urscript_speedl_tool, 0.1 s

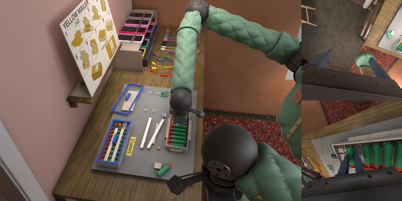R 121 816 792, 8 89 45, -16 45 -88, 17. L 121 540 246, 0 100 0, 4 0 100, 110. Camera 865, -1 67 74, 100 2 0

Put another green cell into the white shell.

speedl(in_tool([0.000, 0.000, 0.000, 0.00, 0.00, 0.00]), a=5) # right
rq_move(222) # right
speedl(in_tool([0.000, 0.000, 0.000, 0.00, 0.00, 0.00]), a=5) # left
rq_move(0) # left
